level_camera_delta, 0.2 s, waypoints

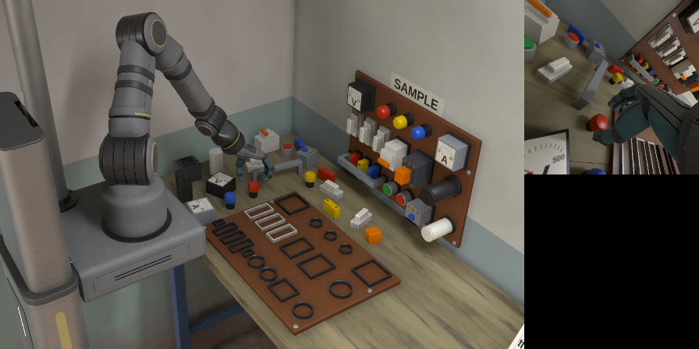R -20 1022 1508, 0 100 0, 98 0 18, 50, tips 13 8 105, 18 71 106, 3 71 105. Base. Camera 1081, 0 56 83, 100 0 0

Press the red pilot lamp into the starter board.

R500500500500500500501t500500500i500500500m500500500 B500500500
